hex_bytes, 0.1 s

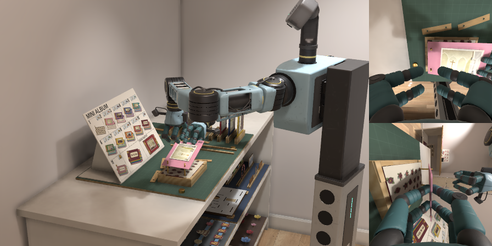R 18 730 1922, -36 22 -91, -7 -97 -21, 0, tips 19 -5 130, 19 6 130, -19 6 130, -19 -5 130. L -37 678 1788, 0 100 0, 36 0 93, 21, tips 19 19 109, 19 -18 109, -19 -18 109, -19 18 109. Base. Camera 1669, 0 32 95, 100 0 0

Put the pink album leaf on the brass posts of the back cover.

800800800800800800FFF800800800800800800800800800800800800800800800800800800D0C800800800800800800800800800800800800800800800
